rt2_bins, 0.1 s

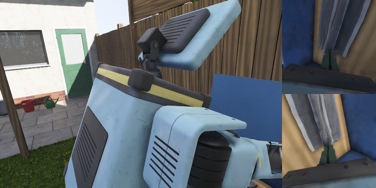R 557 -87 103, 47 -5 -88, 88 -10 47, 3. L 579 163 105, 46 -6 -88, -88 9 -47, 3. Base. Camera -170 -446 776, 44 85 -28, 88 -48 -6

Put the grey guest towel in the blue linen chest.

0 126 129 125 128 127 128 247 126 129 125 128 127 128 247 128 128 128
